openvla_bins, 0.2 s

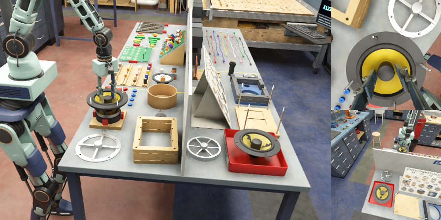R -267 -64 1405, -4 85 53, -75 32 -58, 50. Base. Camera 831, 4 -85 -53

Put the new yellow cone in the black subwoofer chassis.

128 127 127 128 128 128 95 128 128 128
